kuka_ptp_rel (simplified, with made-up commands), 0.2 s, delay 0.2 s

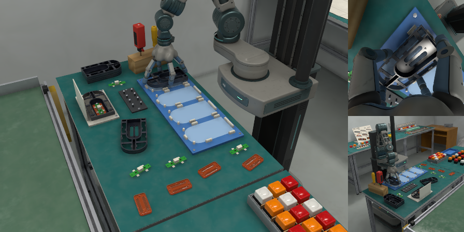R joints 87 -68 13 137 0 30 -107, 324 -254 849, 0 0 -100, 4 100 0, 92, tips 0 -56 157, 100 0 155, 0 55 158, -99 0 155. Torso joints 581. Base. Camera 913 941 1675, -37 -69 -62, -88 47 -1

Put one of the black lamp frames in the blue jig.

PTP_REL {A1 -0.12, A2 0.18, A3 0.91, A4 -0.06, A5 -0.01, A6 -0.84, A7 -0.06}
GRIP(77.1)
